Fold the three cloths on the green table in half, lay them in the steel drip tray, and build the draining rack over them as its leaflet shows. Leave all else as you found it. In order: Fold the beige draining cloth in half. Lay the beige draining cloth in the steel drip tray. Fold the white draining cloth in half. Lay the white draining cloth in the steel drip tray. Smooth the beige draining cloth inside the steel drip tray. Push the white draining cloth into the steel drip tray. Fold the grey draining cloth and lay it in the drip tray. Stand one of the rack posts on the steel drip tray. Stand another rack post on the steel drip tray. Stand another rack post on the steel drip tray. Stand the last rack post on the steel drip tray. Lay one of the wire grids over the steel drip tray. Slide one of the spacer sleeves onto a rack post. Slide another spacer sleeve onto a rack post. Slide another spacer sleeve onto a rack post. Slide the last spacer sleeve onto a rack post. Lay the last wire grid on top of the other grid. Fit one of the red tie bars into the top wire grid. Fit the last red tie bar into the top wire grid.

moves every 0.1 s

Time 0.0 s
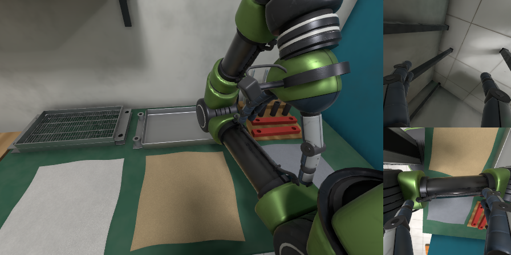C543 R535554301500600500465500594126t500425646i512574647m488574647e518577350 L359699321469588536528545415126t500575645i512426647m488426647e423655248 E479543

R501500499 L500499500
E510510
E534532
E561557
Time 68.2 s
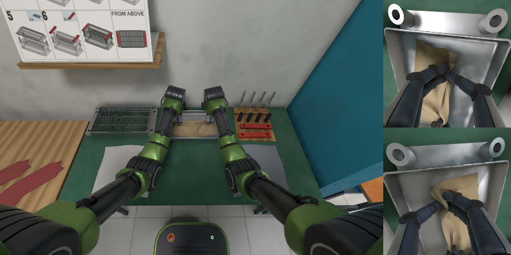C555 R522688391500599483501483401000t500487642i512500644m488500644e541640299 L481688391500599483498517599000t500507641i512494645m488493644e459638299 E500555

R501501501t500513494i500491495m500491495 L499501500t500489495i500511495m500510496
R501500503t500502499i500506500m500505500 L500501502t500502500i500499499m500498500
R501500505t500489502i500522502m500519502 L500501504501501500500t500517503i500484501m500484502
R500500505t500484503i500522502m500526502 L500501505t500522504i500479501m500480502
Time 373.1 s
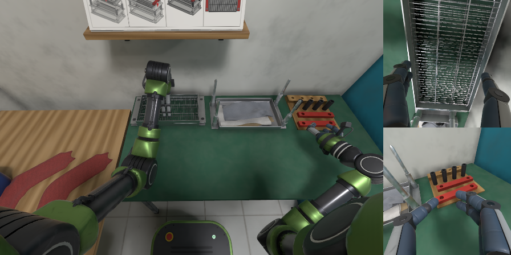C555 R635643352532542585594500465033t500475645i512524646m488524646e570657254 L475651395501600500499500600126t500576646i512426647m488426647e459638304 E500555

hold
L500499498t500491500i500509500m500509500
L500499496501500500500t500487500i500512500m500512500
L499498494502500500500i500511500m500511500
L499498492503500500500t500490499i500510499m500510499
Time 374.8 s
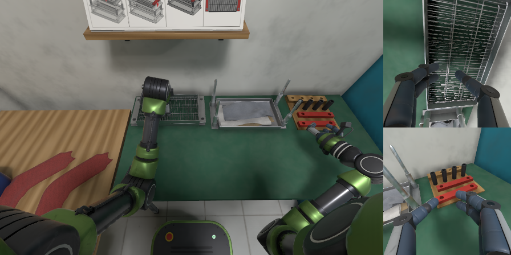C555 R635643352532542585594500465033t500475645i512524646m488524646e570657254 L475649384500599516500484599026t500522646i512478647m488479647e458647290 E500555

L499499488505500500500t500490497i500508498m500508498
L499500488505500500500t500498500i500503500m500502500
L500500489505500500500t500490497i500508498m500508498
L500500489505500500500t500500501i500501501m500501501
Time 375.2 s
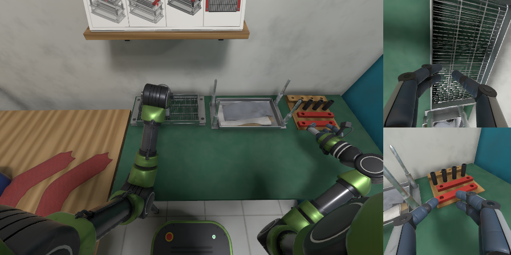C555 R635643352532542585594500465033t500475645i512524646m488524646e570657254 L475650381500598522500478598015t500516644i512484646m488483646e457649285 E500555

L499500489505500500500t500497499i500503499m500503499
L499501489505500500500t500491497i500508498m500508498
L499501489505500500500t500499500i500502500m500502500
L499501489505500500500t500494498i500506499m500506499
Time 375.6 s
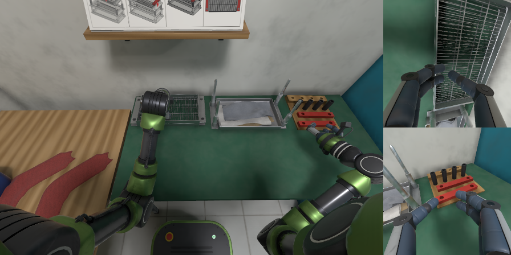C555 R635643352532542585594500465033t500475645i512524646m488524646e570657254 L475650378500596528500472596006t500511643i512488645m488488645e456652279 E500555

L499501490505500500500t500507503i500496502m500496502
L499502491505500500500
L500502492505500500500
L500503493504500500500
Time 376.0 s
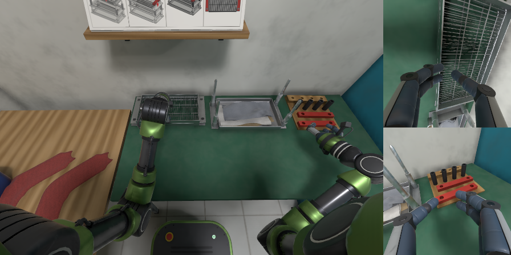C555 R635643352532542585594500465033t500475645i512524646m488524646e570657255 L475651375500594533500467594015t500517645i512485646m488485646e455654273 E500555

L499502494504500500500
L499503495504500500500
L499503496
L499504497502500500500
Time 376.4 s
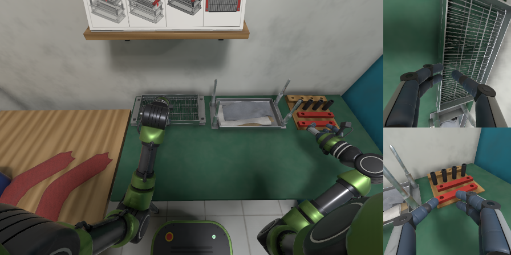C555 R635643352532542585594500465033t500475645i512524646m488524646e570657255 L475652374500593537500463593015t500517645i512484647m488484647e454655269 E500555

L499504498
L499506498
L499506498
L499506498
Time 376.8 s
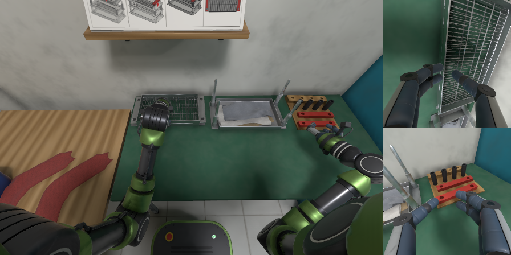C555 R635643352532542585594500465033t500475645i512524646m488524646e570657255 L475654373500593537500463593015t500517645i512484647m488484647e453655267 E500555

hold
hold
hold
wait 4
L500501500
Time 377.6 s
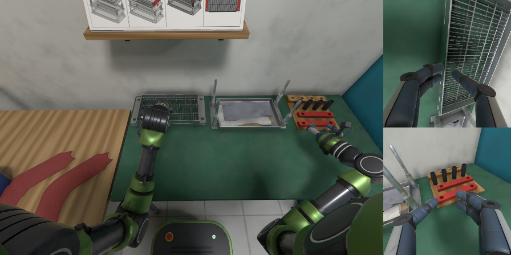C555 R635643352532542585594500465033t500475645i512524646m488524646e570657255 L475655373500593537500463593015t500517645i512484647m488484647e453656267 E500555

L500503500
L500505500
L499506499
L499506499
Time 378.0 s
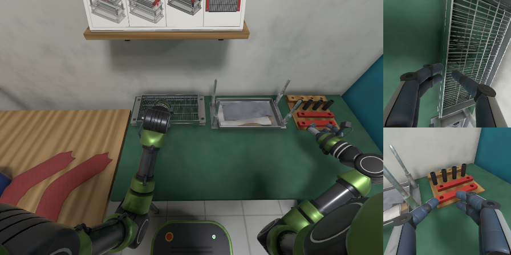C555 R635643352532542585594500465033t500475645i512524646m488524646e570657255 L475656373500593537500463593015t500517645i512484647m488484647e453656266 E500555

L499506499
L499506499
L499505499
L499504499
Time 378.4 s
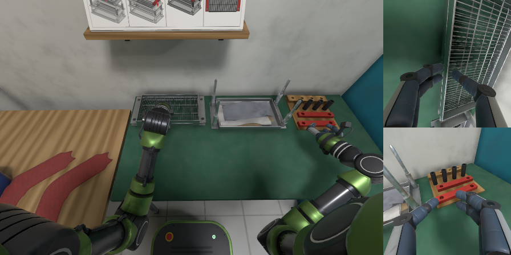C555 R635643352532542585594500465033t500475645i512524646m488524646e570657255 L475658373500593537500463593015t500517645i512484647m488484647e453656265 E500555

L499503499501500499500
hold
L499502499
L500502499500500500500
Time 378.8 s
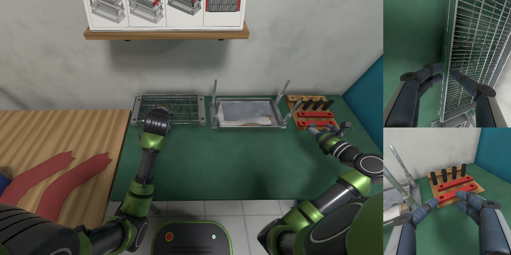C555 R635643352532542585594500465033t500475645i512524646m488524646e570657255 L475659373501593538499462593015t500517645i512484647m488484647e452656264 E500555

L500503499
hold
L499502500
L499502500
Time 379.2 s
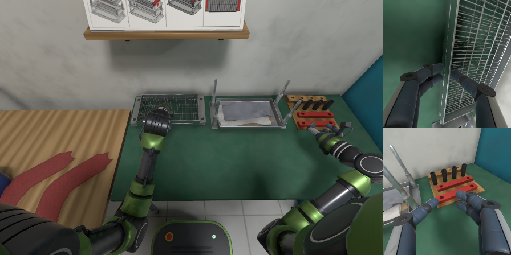C555 R635643352532542585594500465033t500475645i512524646m488524646e570657255 L475660373501593537500463593015t500517645i512484647m488484647e452656264 E500555

L499503499
L499502499
hold
hold
L499499499t500495500i500505500m500505500
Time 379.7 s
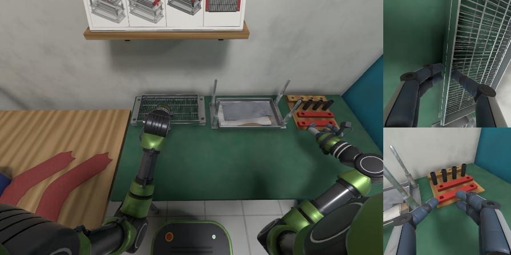C555 R635643352532542585594500465033t500475645i512524646m488524646e570657255 L475661373501593538500462593015t500517645i512484647m488484647e452656263 E500555

L499497499
L499496499i500505500m500505500
L500496499t500495500i500505500m500505500
Lt500495500i500505500m500505500
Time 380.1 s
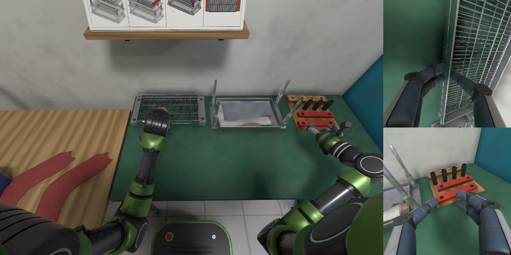C555 R635643352532542585594500465033t500475645i512524646m488524646e570657255 L475660373501593537500463593004t500511645i512490647m488490647e452656264 E500555

Lt500495500i500505500m500505500
Lt500499500i500501500m500501500
L499499500t500492496i500507497m500507497
Lt500484491i500514493m500514493
Lt500478487i500519490m500519490
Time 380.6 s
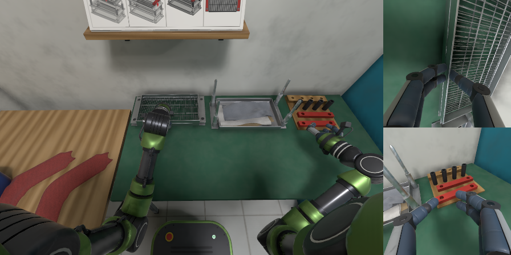C555 R635643352532542585594500465033t500475645i512524646m488524646e570657255 L475660373501593537500463593000t500509645i512492647m488492647e452656264 E500555

Lm500518491
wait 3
L499497499
L499496499
L499495499
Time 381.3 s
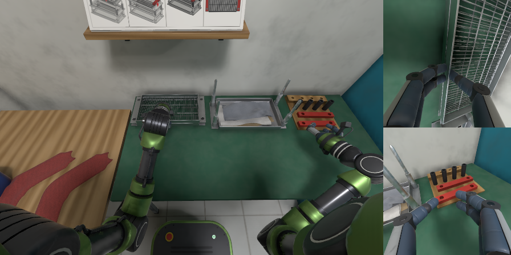C555 R635643352532542585594500465033t500475645i512524646m488524646e570657255 L475660373501593537500463593000t500508645i512492646m488492646e452656264 E500555

L500494499
L500494499
L500493499
L499493499
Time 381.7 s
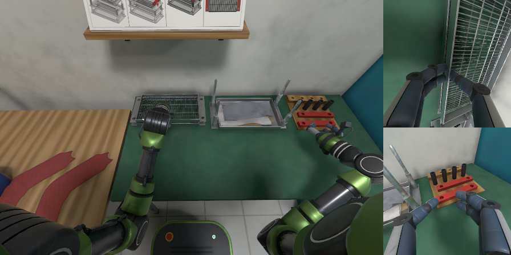C555 R635643352532542585594500465033t500475645i512524646m488524646e570657254 L475658373501593537500463593000t500509645i512492646m488492646e453656265 E500555

L499493499
L499494499
L499495499
hold
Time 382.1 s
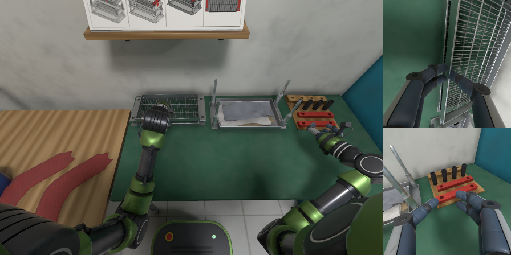C555 R635643352532542585594500465033t500475645i512524646m488524646e570657254 L475657373501593537500463593000t500509645i512493646m488493646e453656266 E500555

hold
hold
L500498499502500500500
hold
hold
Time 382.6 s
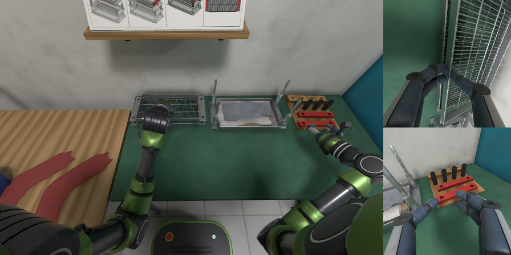C555 R635643352532542585594500465033t500475645i512524646m488524646e570657254 L475656373501593538500462593000t500509645i512493646m488493646e453656265 E500555

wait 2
L499499499
L499500498
L499502498
L499504499
L499505499
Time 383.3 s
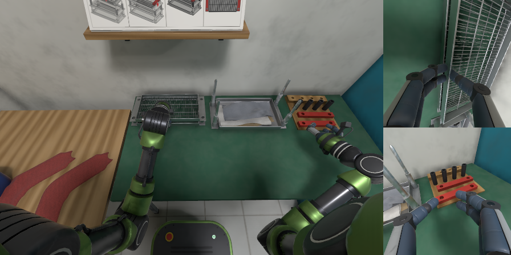C555 R635643352532542585594500465033t500475645i512524646m488524646e570657254 L475657373500593538500462593000t500509645i512493646m488493646e453656265 E500555

L499505499
L499504499
L499503499
L499502499
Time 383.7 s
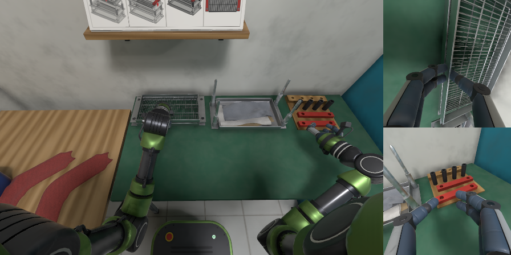C555 R635643352532542585594500465033t500475645i512524646m488524646e570657255 L475659373500593538500462593000t500509645i512493646m488493646e452656264 E500555

L500501499
hold
hold
L499499499500500500500
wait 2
